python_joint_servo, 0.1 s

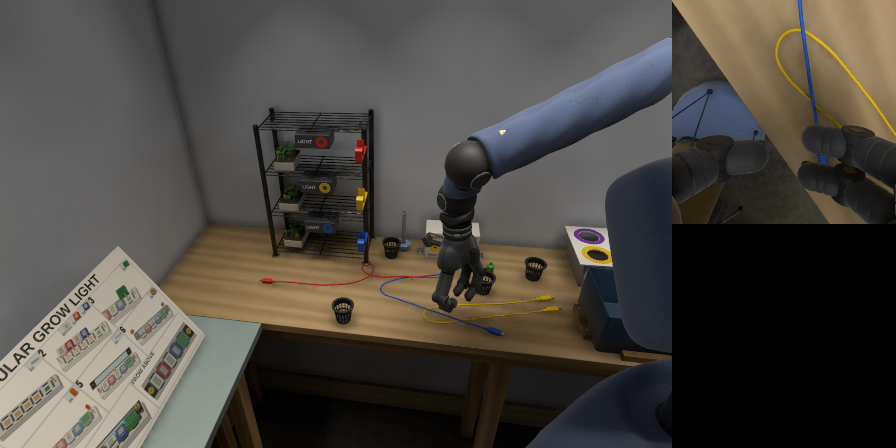R joints 131 32 -125 128 -64 27 -115, 566 -157 98, -12 -5 -99, 41 -91 -1, 22, tips 0 -23 158, 15 22 160, -15 21 160. Torso joints 577. Base. Camera -54 334 820, 79 -27 -55, -35 -94 -5
arm.servo_j([2.295, 0.563, -2.186, 2.233, -1.114, 0.479, -2.011])
arm.gripper.move(0.022)
arm.move_thumb(0.000, -0.023, 0.158)
arm.move_index(0.015, 0.022, 0.160)
arm.move_middle(-0.015, 0.021, 0.160)
torso.move(0.577)
base.move(0.000, 0.000, 0.000)

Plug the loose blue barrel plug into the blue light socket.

arm.servo_j([2.318, 0.633, -2.248, 2.304, -1.139, 0.422, -2.229])
arm.move_index(0.015, 0.023, 0.160)
